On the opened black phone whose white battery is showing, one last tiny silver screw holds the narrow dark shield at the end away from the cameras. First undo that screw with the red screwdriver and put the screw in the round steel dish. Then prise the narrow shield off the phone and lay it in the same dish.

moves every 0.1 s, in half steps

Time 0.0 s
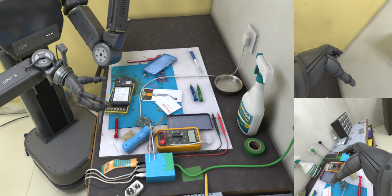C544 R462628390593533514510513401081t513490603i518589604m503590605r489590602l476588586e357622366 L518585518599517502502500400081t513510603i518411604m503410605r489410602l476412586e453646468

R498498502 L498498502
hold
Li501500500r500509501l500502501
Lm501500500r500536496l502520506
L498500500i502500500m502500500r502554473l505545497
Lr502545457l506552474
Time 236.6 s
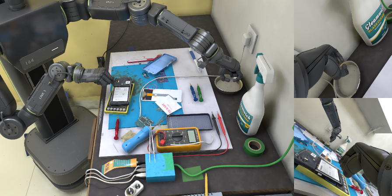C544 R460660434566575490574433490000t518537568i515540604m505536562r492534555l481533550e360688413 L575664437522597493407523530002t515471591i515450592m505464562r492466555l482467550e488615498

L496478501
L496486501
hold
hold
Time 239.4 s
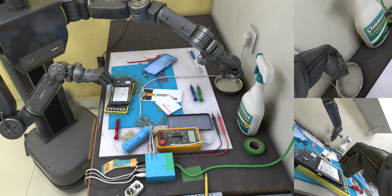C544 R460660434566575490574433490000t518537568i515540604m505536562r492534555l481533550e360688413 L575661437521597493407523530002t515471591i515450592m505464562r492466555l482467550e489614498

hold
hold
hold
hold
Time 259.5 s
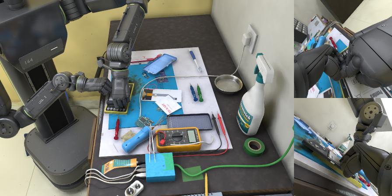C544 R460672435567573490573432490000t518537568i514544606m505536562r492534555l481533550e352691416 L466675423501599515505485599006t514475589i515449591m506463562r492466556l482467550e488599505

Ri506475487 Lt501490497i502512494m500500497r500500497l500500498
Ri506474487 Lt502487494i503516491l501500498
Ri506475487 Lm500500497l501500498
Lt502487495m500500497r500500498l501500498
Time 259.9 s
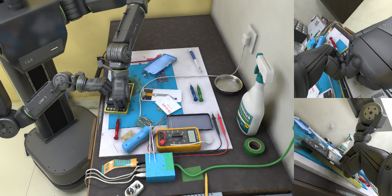C544 R460672435567573490573432489000t517537568i514542605m505536562r492534555l481533550e352691416 L466675422501599515505485599000t515466586i516453590m506463559r492466553l483467548e488599504

Li503514492r500500498
Lt500496500i502513493m500500497r500500498l500500498
Ri506476487 Lt501496500r500500498l500500498
Lt501495499i503514492m500500498r500500498
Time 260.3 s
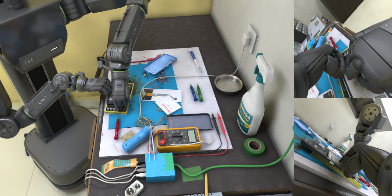C544 R460672435567573490573432489000t517537568i514542605m505536562r492534555l481533550e352691416 L466675422501599515505485599000t516463585i516454591m506463555r492466550l482467546e487600504

Ri506475486 L501504506i503515492m500500498r500500498l500500498
Lt501494498r500499498
Lm500499498l500499499
Ri507474485 Li503515490l500499499
Lr499499499
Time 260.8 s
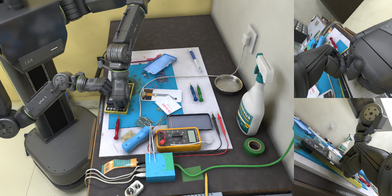C544 R460672435567573490572432489000t517537568i514542605m505536562r492534555l481533550e352691417 L466675422501599515505485599000t516463586i516454592m506462553r492465548l482466544e487600504

Ll500499499
Li503515490
Ri507473484 L501500506t500499500i501508494m500500502r500500501l500500501
L499496506t499509504i499497498m500502506r500501503l501501505
L501492506t499514505i499490500m500500507r500501507l501501506e496486501
L501490506t499515505i499489500m500501506l500501505e496486503
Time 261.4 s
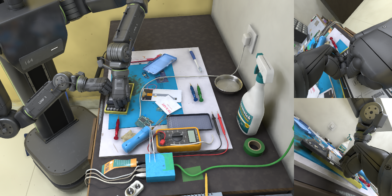C544 R460672435567573490573432489000t517537568i514542605m505536562r492534555l481533550e352691416 L466674422501599515505485599003t515472590i515449591m506463559r492466552l482467548e487599504

L503490504498500500500t499512503i499491501m500500504l500501503e500492510
L505490503494500501500t500504500i500497500m499500503r500500502l500500501e503502516
L504498501l500500501e502502510
L502504502t500499499i500501500m500500501e501504506
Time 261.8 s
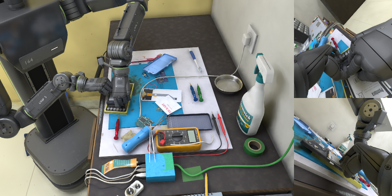C544 R460672435567573490573432489000t517537568i514541605m505536562r492534555l481533550e352691417 L466673423500599513505487599012t514478591i515443591m505463562r492466555l482467550e487598506

L502510500
L500510500
Ri507473483
L500506500
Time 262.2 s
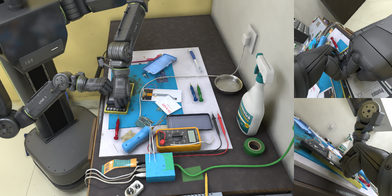C544 R460672435567573490572432489000t517537568i514541605m505536562r492534555l481533550e352691416 L466674423500599513505487599012t514478590i515444591m505464562r492466555l482467550e488599506

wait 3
L500504498
Ri507473484 L500506498t500498500i500503500
Lt500496500i500505500
L502506498
Ri507474484 L502506498t501496501i501505500
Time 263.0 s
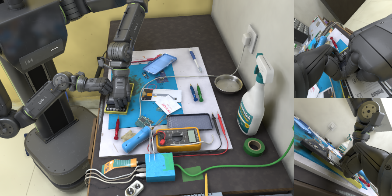C544 R460672435567573490572432489000t517537568i514541605m505536562r492534555l481533550e352691416 L466675423500599513505487599009t514477590i515448592m506464562r492466555l482467550e488599506

Li501505500
Ri507473484 Lt501497501i500501500
Lt500501500i500501499
Lt500499500i500503498m500500499r500500499l501500499
Ri507473484 Lt501497499i501505497m500500497r500500497l501500498
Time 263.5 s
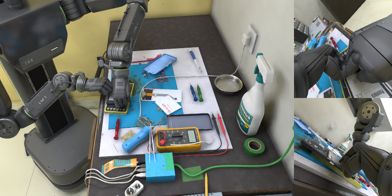C544 R460672435567573490572432489000t517537568i514541605m505536562r492534555l481533550e352691416 L466675423500599513505487599006t514475589i515449591m506464562r492466555l482467550e488599506

Li501505498
Lt501497500i501506498m500500497l501500498
Lm500500497r500500498l501500498
Lr500500498
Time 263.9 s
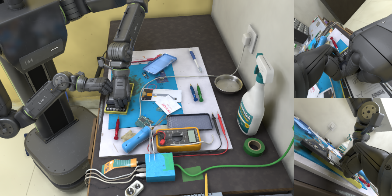C544 R460672435567573490572432489000t517537568i514541605m505536562r492534555l481533550e352691416 L466675423500599513505487599005t514474589i515450592m506464558r492466552l483467548e488599506

Lm500500497r500500498l500500498
Ri507473483
Lm500500497r500500498l500500498
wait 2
Lt501494498i502508496m500499499r500499499l500499499
Ri507473484 Lt501492497i502510494r500499499
Lm500499499l500499499
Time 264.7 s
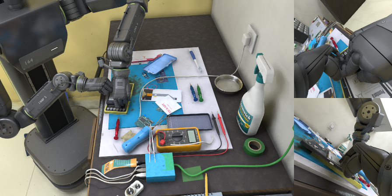C544 R460672435567573490572432489000t517537568i514541605m505536562r492534555l481533550e352691416 L466675423500599513505487599005t515474589i516450592m506463553r492466549l482466544e488599506

Lt501491497i502511494r500499499l500499499
Li502511494
hold
hold
Lr499499499
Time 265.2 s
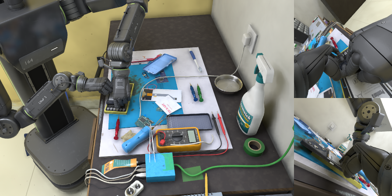C544 R460672435567573490572432489000t517537568i514541605m505536562r492534555l481533550e352691416 L466675423500599513505487599005t514474589i517450592m506462553r491464547l482465543e488599506

Ri507473483
hold
L502508500504500499500t501492497i500510495
L502508500510500498500t501493498i500509496
L502508500514500499500t502494498
L502510500518500499500i502508496
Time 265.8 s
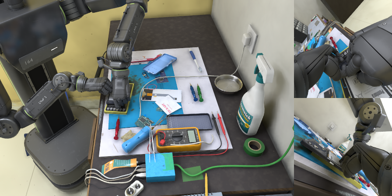C544 R460672435567573490572432489000t517537568i514541605m505536562r492534555l481533550e352691416 L466675423501599515505485599005t514474590i515450592m506462553r491464547l482465543e487599504

L502510502516500499500
Ri507473484 Lt501494498
hold
L500508502i500507497
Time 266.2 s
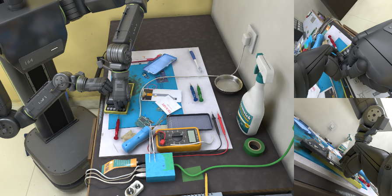C544 R460672435567573490572432489000t517537568i514541605m505536562r492534555l481533550e352691416 L466675423502597523505477597005t515474590i516450591m506462553r491464547l482465543e486598501

hold
hold
L502504502t502492496i502509496
L502502502t502490496i502510496
Ri507473483 L502500502
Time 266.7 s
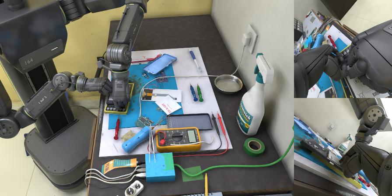C544 R460672435567573490572432489000t517537568i514541605m505536562r492534555l481533550e352691416 L466675423502597523505477597005t515474590i516450591m506462553r491464547l482465543e486598501

hold
Lt501490495i501510495
L500502502
hold
hold
L500500502
Ri506473484 L500496502
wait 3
Ri506474484 L500496502t502486491i502515491
L500494502t502484490i503516490
Lt503483490i503518490
L500494502i502518489
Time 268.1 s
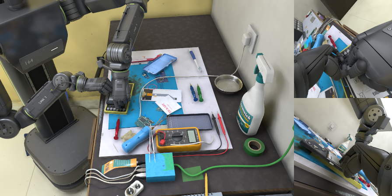C544 R460672435567573490572432489000t517537568i514541605m505536562r492534555l481533550e352691416 L466674423501597523505477597004t514473591i515450593m506462553r491464547l482465543e486598502

Lt503483489
Li504518488
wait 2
L500492502t503480486i505521486
L500490502t503480485i505521485
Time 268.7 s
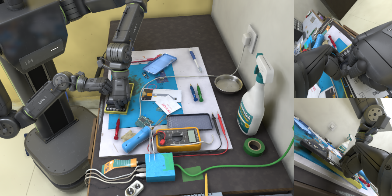C544 R460672435567573490572432489000t517537568i514541605m505536562r492534555l481533550e352691416 L466674423501597523505477597004t515473592i515450593m506462553r491464547l482465543e486598502

hold
Lt502483489i505523483
Lt501493501i504517487
Lt501496505i504514489
Lt501495504i503514489
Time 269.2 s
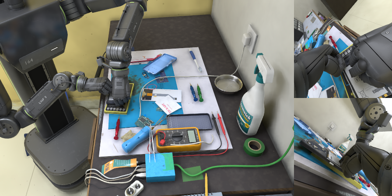C544 R460672435567573490572432489000t517537568i514540605m505536562r492534555l481533550e352691416 L466673423501597523505477597000t516455580i517461590m506462553r491464547l482465543e486597502

Lt501496504i503513489
Lt500499505i502510491
Lt500501506i502509493
R500500500500500500500 Lt499504507i501507495m500499498r500499498l500499498
Lt499506508i501505496
Lt498509509i500502498
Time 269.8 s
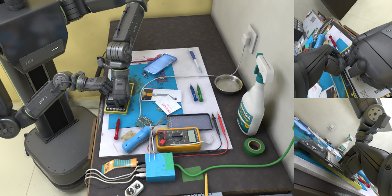C544 R460671435568573490572431489000t517537568i515534602m505536562r492534555l481533550e352691416 L467673423501597523505477597000t516455581i516459593m506462551r491463546l481464542e486597502

R498506500 Lt498510509i500501498m500501502r500501502l501501501
Ri505480486 Lt499509508m500501505r500502504l501502503
Ri505483488 Lm500501506r500502505l501502504
Ri504484489
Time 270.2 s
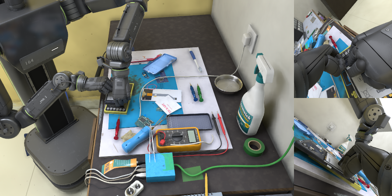C544 R460671435568573490572431489000t517536568i516532601m505536562r492534555l481533550e352691416 L466673423501597523505477597000t516456582i516458593m506463556r491465550l482466545e486597502

Ri504485490 Lr500500502l500500502
Ri504486491
Ri503487491
Ri503488493
Ri503489493
Ri502490494
Ri502492496
hold
Ri501494497
Ri501494497
Ri501495497
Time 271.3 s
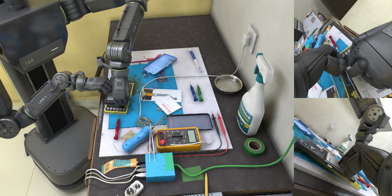C544 R460671435568573490572432489000t517536568i516534602m505536562r492534555l481533550e352691416 L466673423501597523505477597000t516456582i516458593m506463557r491465551l482466546e486597502

Ri501496498
hold
Ri501494497
Ri501495497
Ri500498499
Ri501497498
Ri500498499
Ri500499499
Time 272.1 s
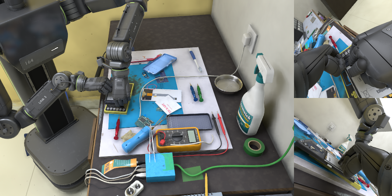C544 R460671435568573490572432489000t517537568i517535603m505536562r492534555l481533550e352691416 L466673423501597523505477597000t516456582i516458593m506463557r491465551l482466546e486597502

Ri499500500
Ri499501501
Ri499502501
Ri499502501
Ri499502501
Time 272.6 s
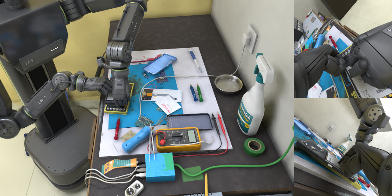C544 R460671435568573490572432489000t517537568i515536603m505536562r492534555l481533550e352691416 L466673423501597523505477597000t516456582i516458593m506463557r491465551l482466546e486597502

Ri499503501
hold
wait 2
Ri499502501
hold
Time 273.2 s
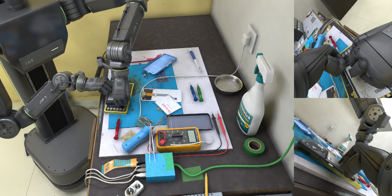C544 R460671435568573490572432489000t517537568i515538604m505536562r492534555l481533550e352691416 L466673423501597523505477597000t516456582i516458593m506463557r491465551l482466546e486597502

hold
Ri498503501
hold
hold
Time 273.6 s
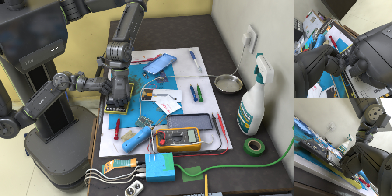C544 R460672435568573490572432489000t517537568i514541605m505536562r492534555l481533550e352691416 L466673423501597523505477597000t516456582i516458593m506463557r491465551l482466546e486597502

hold
Ri499500500
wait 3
Ri499499500
hold
hold
R500506500i499498499 L498494500
R500508500 L498488500t499510508i501500497m500500501r500500501l501500501
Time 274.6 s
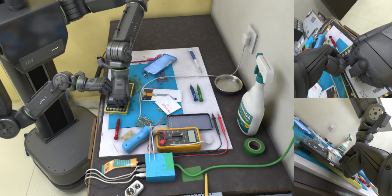C544 R460672435568573490572432489000t517537568i514542605m505536562r492534555l481533550e352691417 L466673423501597523505477597000t516456582i516458593m506463557r491465551l482466546e486597502

R500512500 L498482500t498515508i499493498m500501503r500500502l501501502
R500514500i500498499 L500482500t498519508i498488498m500501503l500501503
R504512499 L500486500t498519508i498488498m500500504r500500502l500501503
R510512498 L502494500498500500500t500512504i499492500m500500502r500500502
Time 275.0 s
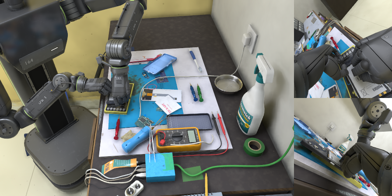C544 R460672435568573490572431489000t517537568i514543605m505536562r492534555l481533550e351691417 L466670423501597523505477597007t514474590i515446591m506464561r492465553l482467549e486596503

R515510495i500496499 L504500501m499500502
R519512494i500495499 L508504501496500501500t500502500
R523512494 L508506501494500501500m500500501r500501501
R521510494 L508506501
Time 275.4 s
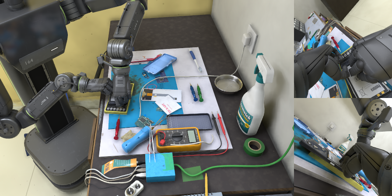C544 R462672434568573490572431489000t517537568i514541605m505536562r492534555l481533550e353691416 L467671423501598521505479598011t514477590i514444592m505464562r492466555l482468550e487597504

R519512494i500494498 L506506501494500499500
R517514495i500496498 L508506501
R513520495i500498499 L508506501496500501500
R509526496 L506504499496500501500
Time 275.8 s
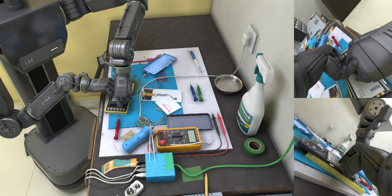C544 R464672434568572491572431489000t517537568i515540604m505536562r492534555l481533550e355690416 L468672423501598519505481598011t514477590i514444592m506464562r492466555l482467550e487598505

R506532499i500498499 L504502499
R506534499i500498499 L504502499
R508534497i500498499
R511532496i500498499
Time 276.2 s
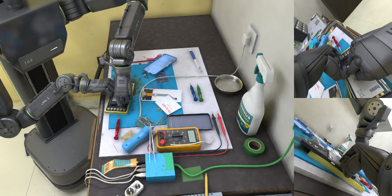C544 R463672434569572491571430490000t517538567i514544606m505536562r492534555l481533550e354691417 L468672423501598517505483598011t514477590i514444592m506464562r492466555l482467550e487598506

Ri500495499
Ri501493498
Ri501491497
Rt501498501i501491497
Ri501490496
Ri502489496
Rt500497502i502488496
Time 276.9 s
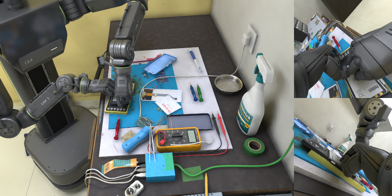C544 R463673434569572491571430490000t518538567i513546606m505536562r492534555l481533550e354691417 L469672423501598517505483598011t514477590i514444592m506464562r492466555l482467550e487598506

Ri502485495
Ri503484494 L504504499
Rt500497502 L506506497500494500500
Rt500497502i503486494 L508510497500492500500
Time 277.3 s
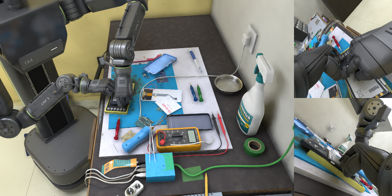C544 R464672434569572490571430490000t518538567i516545606m505536562r492534555l481533550e354691416 L469672423501598517504483598011t514477590i514444592m506464562r492466555l482467550e487598506

Ri501485494 L508512497
Ri501483493 L506512499
Rt499497502
hold
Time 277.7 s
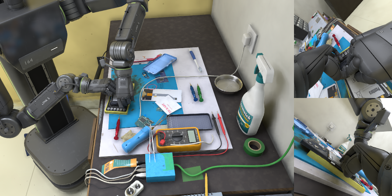C544 R464672434569572491571430490000t518537567i514544606m505536562r492534555l481533550e354691417 L469673423501598517501483598011t514477590i514444592m506464562r492466555l482467550e487599505

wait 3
L502504500
L502508500
Rt500497502
L502508500
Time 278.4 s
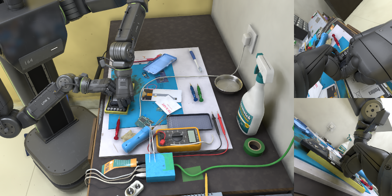C544 R464672434569572491571431490000t518537567i514544606m505536562r492534555l481533550e354691416 L469674423501598517502483598011t514477590i514444592m506464562r492466555l482467550e487599505

hold
hold
Rt499496503
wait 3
Lt500501500
L504504497
Rt500496503
hold
hold
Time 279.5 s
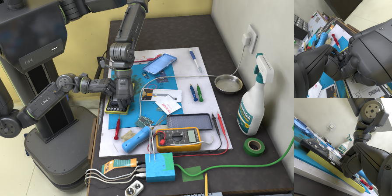C544 R464672434569572491571431490000t518537567i514544606m505536562r492534555l481533550e354691417 L469675423501598517502483598012t514478590i514444592m506464562r492466555l482467550e488600505

hold
L504502497t500499501
hold
hold
L502504498
Lt500499500
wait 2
Ri503483493 L504504497
L503504495
Ri503484493 Lt501498500
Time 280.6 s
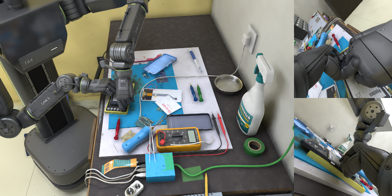C544 R464672434569572491571431490000t518537567i514544606m505536562r492534555l481533550e354691416 L469674422501598517502483598012t514478591i514444592m506464562r492466555l482467550e487599504

Ri503485493
hold
Ri504483493
Ri503484493 Lt500498499
hold
Ri504483493
Ri504482492 L501504496
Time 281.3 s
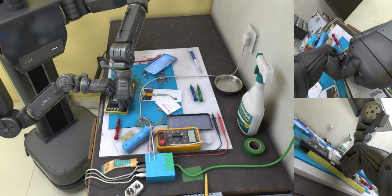C544 R464672434569572491571431490000t518537567i514544606m505536562r492534555l481533550e354691416 L469675422501598517502483598010t514477590i514444592m506464562r492466555l482467550e487600504

Rt499496504i503484493
Ri503483493 Lt500500501
L504502497
Ri503483493
Ri503485493 Lt501501501
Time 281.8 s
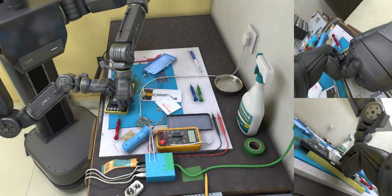C544 R464672434569572491571431489000t517537568i514544606m505536562r492534555l481533550e354691416 L469675422501598517502483598010t515476590i514444592m506464562r492466555l482467550e487600504

Ri503484493
Ri503485493
Ri503486494 L502504498
L501504496t500502501
Rt500496503i503485494
hold
Lt500501500
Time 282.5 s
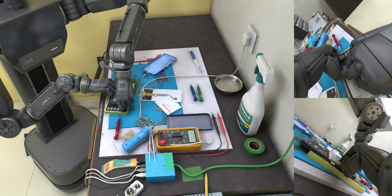C544 R464672434569572491571431490000t518537568i514544606m505536562r492534555l481533550e354691417 L469675421501598517502483598012t514478590i514444592m506464562r492466555l482467550e487600503

hold
Ri503486494
hold
hold
L504502497
Ri503485494 Lt500500501
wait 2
L503504495t500499500
hold
